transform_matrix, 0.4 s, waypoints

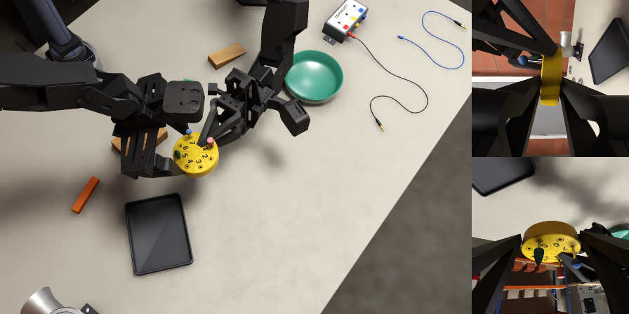R 336 -8 148, 39 36 -85, -66 75 2, 66. L 349 28 141, 17 -98 -3, 4 4 -100, 17. Camera 600 -196 807, -28 33 -90, 70 71 4
right matrix: -0.643 -0.659 0.389 0.336 -0.551 0.752 0.362 -0.008 -0.532 0.018 -0.847 0.148; gripper: 0.066
left matrix: -0.984 0.037 0.174 0.349 -0.173 0.039 -0.984 0.028 -0.043 -0.999 -0.032 0.141; gripper: 0.017

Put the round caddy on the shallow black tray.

right matrix: -0.643 -0.660 0.388 0.336 -0.553 0.751 0.361 -0.008 -0.529 0.018 -0.848 0.148; gripper: 0.063
left matrix: -0.984 0.036 0.175 0.349 -0.174 0.038 -0.984 0.028 -0.042 -0.999 -0.031 0.141; gripper: 0.014
